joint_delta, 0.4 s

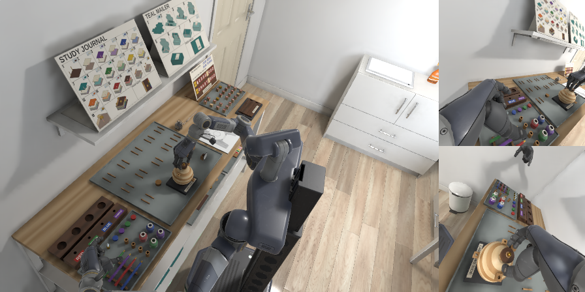R joints 56 79 -65 109 97 -82 -15, 420 -139 158, -1 0 -100, 41 91 -1, 43, tips 14 18 124, 24 75 126, 6 76 125, -10 40 66, -22 40 59. L joints 71 79 -50 53 122 -101 -13, 476 408 246, -17 -76 -63, -93 33 -14, 59, tips 15 3 124, 15 -97 126, 6 -44 74, -10 -41 66, -21 -40 59. Torso joints 474. Base. Camera 106 822 1321, 12 -70 -70, -94 -31 15

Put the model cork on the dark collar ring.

R433541523428510490507501t500500500i500501500m500501500r500500500l501499501 L499500500499500500500501t500501500m500500500r500500500l500500500 B500500500
